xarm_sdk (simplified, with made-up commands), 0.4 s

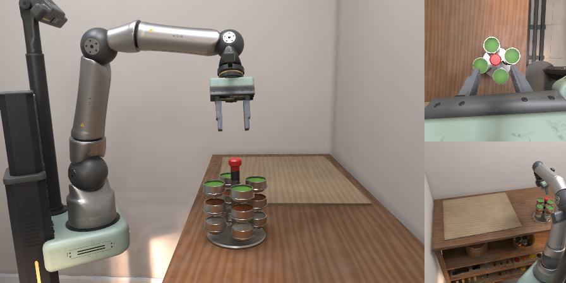R 352 -361 278, -18 -38 -91, -90 44 0, 55. Base. Camera -73 -1094 406, 44 88 -19, 89 -45 -3
arm.set_servo_cartesian([352.4, -360.9, 278.1, -179.8, -25.0, -116.3])
arm.set_gripper_position(427)
base.move(0.0, 0.0, 0.0)

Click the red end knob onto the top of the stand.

arm.set_servo_cartesian([357.7, -351.5, 308.0, -180.0, -25.0, -116.3])
base.move(-0.1, -0.1, 0.0)
